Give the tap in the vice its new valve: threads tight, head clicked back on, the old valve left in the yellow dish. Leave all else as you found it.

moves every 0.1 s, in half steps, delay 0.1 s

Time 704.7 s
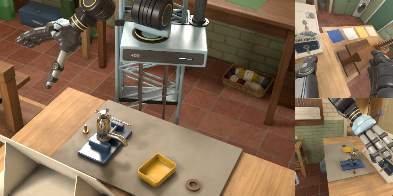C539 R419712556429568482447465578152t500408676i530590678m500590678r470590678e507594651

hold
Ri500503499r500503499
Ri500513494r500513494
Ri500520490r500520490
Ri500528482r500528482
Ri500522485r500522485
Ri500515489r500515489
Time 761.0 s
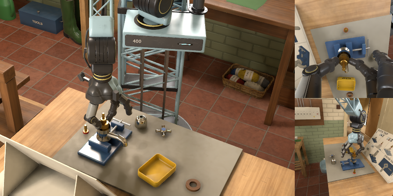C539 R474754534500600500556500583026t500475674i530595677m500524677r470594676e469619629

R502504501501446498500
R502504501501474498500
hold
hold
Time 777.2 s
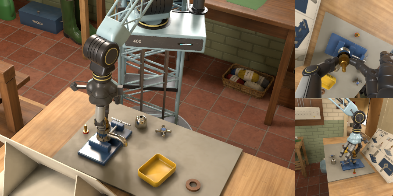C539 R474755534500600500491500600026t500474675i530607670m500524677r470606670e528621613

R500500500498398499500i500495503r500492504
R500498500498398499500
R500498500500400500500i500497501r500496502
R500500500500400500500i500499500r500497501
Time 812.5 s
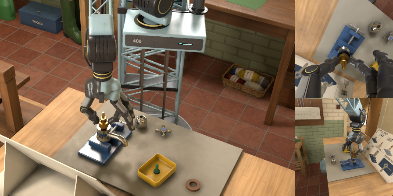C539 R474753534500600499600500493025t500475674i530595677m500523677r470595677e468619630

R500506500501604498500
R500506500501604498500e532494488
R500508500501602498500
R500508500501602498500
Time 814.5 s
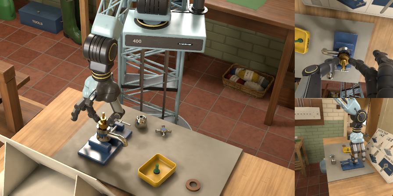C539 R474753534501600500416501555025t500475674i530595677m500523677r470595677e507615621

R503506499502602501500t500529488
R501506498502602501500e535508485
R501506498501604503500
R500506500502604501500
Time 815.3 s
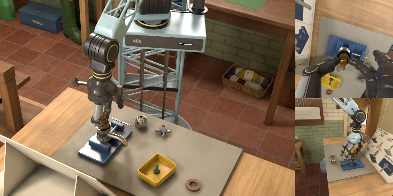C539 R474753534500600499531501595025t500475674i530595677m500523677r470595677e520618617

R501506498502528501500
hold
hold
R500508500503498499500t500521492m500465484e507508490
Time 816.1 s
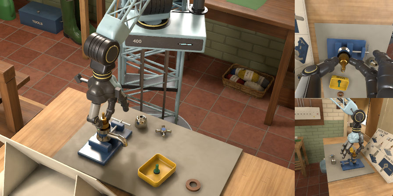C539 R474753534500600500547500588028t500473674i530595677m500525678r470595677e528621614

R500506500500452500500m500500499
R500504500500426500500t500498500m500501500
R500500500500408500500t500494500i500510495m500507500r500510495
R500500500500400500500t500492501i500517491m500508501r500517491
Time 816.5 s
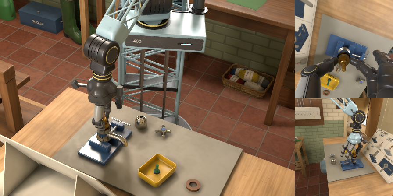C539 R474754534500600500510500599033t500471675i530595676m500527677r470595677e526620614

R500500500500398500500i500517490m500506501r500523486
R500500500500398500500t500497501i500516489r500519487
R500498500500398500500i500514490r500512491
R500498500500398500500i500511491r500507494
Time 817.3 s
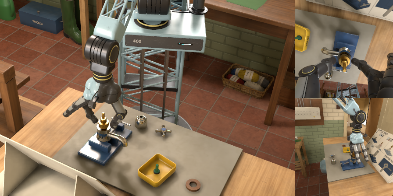C539 R474754534500600500403500524045t500464676i530624658m500533678r470620661e511616619

R500500500500398500500r500505496
R500500500500398500500r500505496
R499500502500398500500
R499500502500400500500r500501499
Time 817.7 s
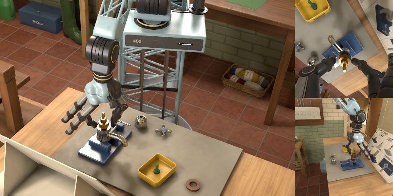C539 R475754534499600500411500455045t500464676i530624657m500533678r470624657e504615621

R500500500501400498500r500501499
R500500500501400498500
R498500499500398500500
R500500500500398500500
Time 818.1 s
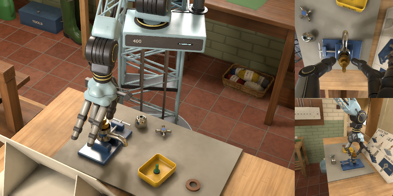C539 R474754534500600500462500408045t500464676i530624657m500533678r470623658e497615623

R500500500500400500500
R500500500500400500500
R499500502500400500500
R499500502500398500500
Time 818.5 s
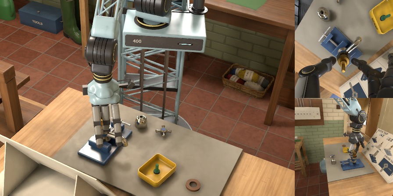C539 R474754534500600500531500405045t500464676i530624657m500533678r470623658e490615625

R500502500500398500500
R498502499500398500500
R500500500500400500500
R500500500500400500500
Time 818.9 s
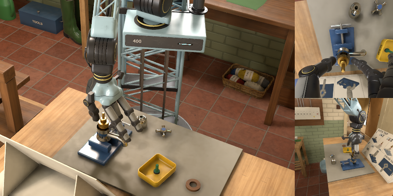C539 R474755534500600500586500449045t500464676i530624657m500533678r470623658e483616626

R500500500500400500500
R500500500500398500500
R499500502500398500500e451514511
R499500502500398500500
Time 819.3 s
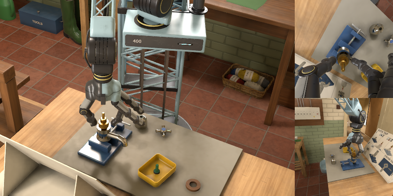C539 R475754534500600500596500527045t500464676i530624657m500533678r470623658e473618629

R498500499500400500500
R501500498500400500500
R502502501500400500500
R500500500500406500500e446522508
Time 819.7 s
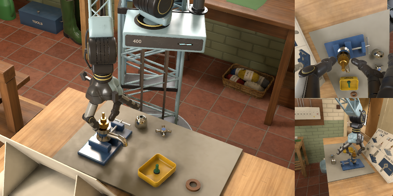C539 R474755534500600500563500578045t500464676i530624657m500533678r470623658e466620630

R500500500500420500500
R498500499500446500500
R500500500500474500500
hold
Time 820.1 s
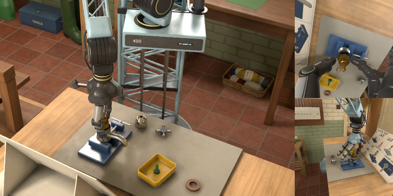C539 R474755534500600500519500598045t500464676i530624657m500533678r470623658e457624631

hold
hold
R502500501500502500500t500501500m500498500
Rt500505500m500494500
R500500500500502500500t500508500
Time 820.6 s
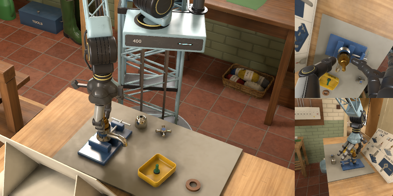C539 R474754534500600500518500598044t500465676i530624657m500532678r470623658e457624631

Rt500510500m500495500
Rt500504500m500495500
R500500500500504500500t500501500m500495500
R500500500500526500500t500511496i500497503m500481493r500499500
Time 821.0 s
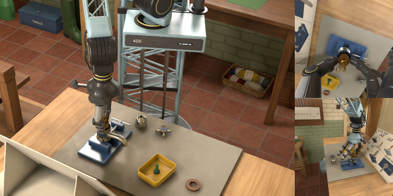C539 R474754534500600500519500598032t500472676i530624657m500527679r470623658e457624631

R500502500500552500500t500523491i500495504m500464484r500496503
R500502500500576500500t500532485i500493506m500454474r500493506
R500500500500592500500t500530487i500492506m500456476r500493505
R500500500500600500500t500531487i500492506r500494504
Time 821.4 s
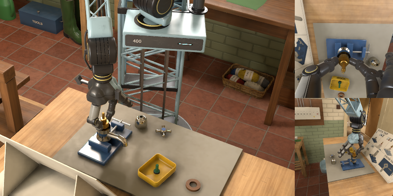C539 R474755534500600500555500583027t500473675i530619661m500523677r470615665e461622630

R500498500500602500500i500492506r500495504
R502498501500602500500i500492505r500492505
R501498503500602500500t500530487i500492505r500492505
R501500503500600500500t500529487i500492505r500495503
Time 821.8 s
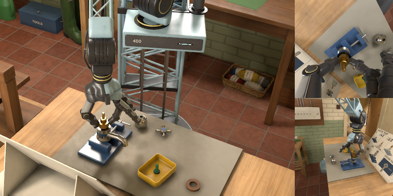C539 R474755534500600500596500527027t500474675i530609668m500524677r470607670e470619629

R502498501500600500500i500492505m500457477r500496502
R502498501500602500500t500529488i500492504r500497502
R504500502500602500500i500492504r500497502
R504498502500602500500i500493503r500497501
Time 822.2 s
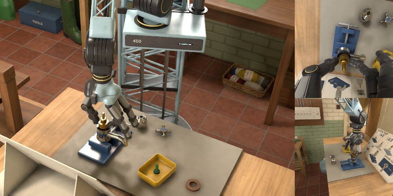C539 R474755534500600500586500449027t500474675i530599674m500523677r470602674e480616627

R504498502500600500500m500457478r500499500
R504498502500600500500
R504498502500600500500m500458478r500497501
R504500502500602500500e530498492
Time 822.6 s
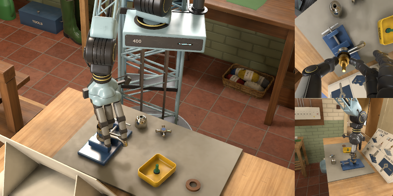C539 R474755534500600500533500406027t500474675i530595676m500524677r470600674e488615625

R504498500500602500500
R504498500500602500500t500528488r500497501
R504498500500600500500
R504498500500600500500
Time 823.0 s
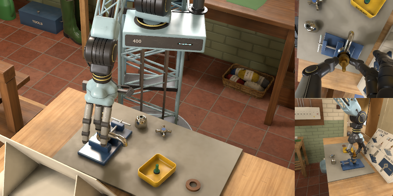C539 R474755534500600500471500404027t500474675i530594676m500524677r470596676e492615624

R504498500501602498500
R503498499500602500500
R503500497500600500500
R503498497500600500500
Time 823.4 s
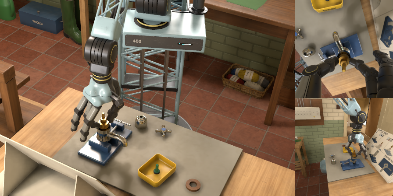C539 R474755534500600500411500454027t500474675i530594676m500524677r470595676e501615621

R503498497500602500500
R503500499500602500500
R503500499500600500500
R501500498500600500500
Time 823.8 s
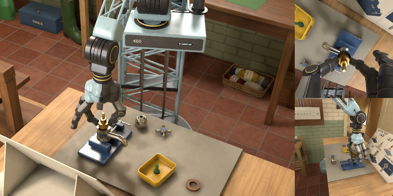C539 R474755534500600500401500514027t500474675i530594676m500524677r470595676e507616620

R501500498500602500500
R501500498500602500500
R501500498500602500500
R501500498500600500500
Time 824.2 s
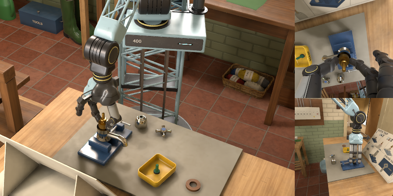C539 R474755534500600500434500575027t500474675i530594676m500524677r470595676e515617618

R501500498500600500500
R501500498500600500500
R501500498500602500500
R500500500500594500500e534512489
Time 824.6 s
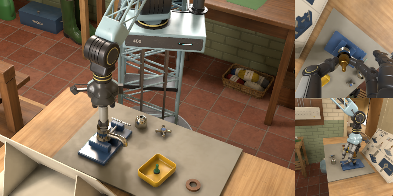C539 R474755534500600500499500600027t500474675i530594676m500524677r470595676e523619615

R500500500500580500500e540516485
R500500500500554500500e544520485
R500500500500526500500
hold
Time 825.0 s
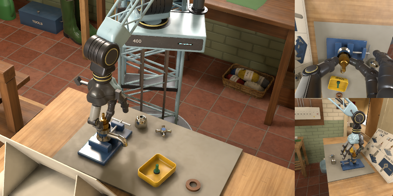C539 R474755534500600500547500588027t500474675i530594676m500524677r470595676e532623612

R500500500
hold
Rt500522492m500467485
Rt500508498m500488497e509502500
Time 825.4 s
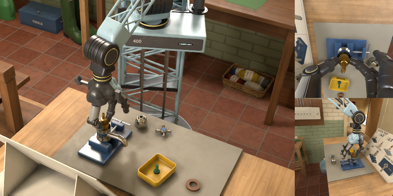C539 R474755534500600500547500588027t500474675i530594676m500524677r470595676e532624611

R500500500500498500500t500499500m500500501
Rm500501500e512504497
R500502500500496500500t500499499
R500500500500476500500m500500499e506502501
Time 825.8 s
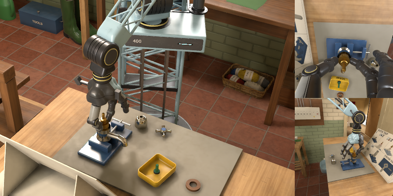C539 R474755534500600500546500589031t500472675i530594676m500526678r470595676e533624611

R499500502500452500500t500498500m500502500
R499500502500426500500t500493500i500510495m500507499r500510495
R499500502500408500500t500492501i500517491m500507500r500519489
R500498500500398500500t500494501i500517491m500505500r500520488
